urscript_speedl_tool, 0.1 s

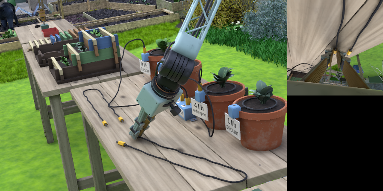R -101 654 1447, -46 77 44, -70 0 -72, 14. Base. Camera 686, -4 34 94, 99 12 0

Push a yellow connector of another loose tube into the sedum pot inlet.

speedl(in_tool([-0.099, 0.001, -0.131, -0.09, 0.04, 0.17]), a=5)
rq_move(255)
set_base([0.000, 0.000, 0.00])
